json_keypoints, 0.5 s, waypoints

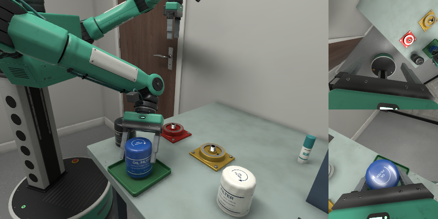R 665 -336 60, 7 -62 -78, -99 -11 -1, 75. L 638 119 356, 0 0 -100, 0 -100 0, 110. Camera 849 -747 396, -25 89 -40, 96 28 3
{"right": {"points": [656.0, -262.0, 153.4, 712.1, -331.0, 59.8, 617.9, -341.7, 59.3]}, "left": {"points": [638.6, 118.6, 476.4, 638.4, 53.8, 356.3, 638.1, 183.8, 356.5]}}

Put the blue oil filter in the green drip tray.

{"right": {"points": [655.7, -261.6, 146.4, 706.9, -331.1, 52.9, 622.6, -340.7, 52.4]}, "left": {"points": [638.3, 118.8, 476.5, 638.2, 53.9, 356.5, 638.0, 183.9, 356.6]}}
